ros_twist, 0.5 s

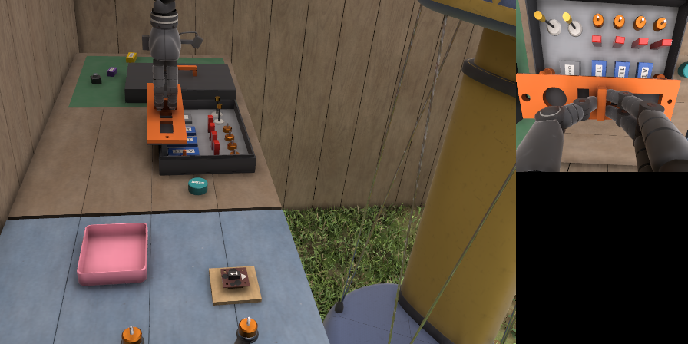R 611 -443 914, 1 0 -100, 37 93 0, 9, tips 0 -17 176, 15 14 178, -15 14 178. Base. Camera 1038 614 1412, -48 -71 -52, -85 52 7

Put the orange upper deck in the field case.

twist: {linear: {x: -0.055, y: 0.029, z: -0.025}, angular: {x: 0.00, y: 0.00, z: 0.03}}
gripper: {position: 0.000}
thumb: {thumb_x: 0.000, thumb_y: 0.000, thumb_z: 0.000}
index: {index_x: 0.000, index_y: 0.000, index_z: 0.000}
middle: {middle_x: 0.000, middle_y: 0.000, middle_z: 0.000}
cmd_vel: {linear: {x: 0.000, y: 0.000}, angular: {z: 0.000}}
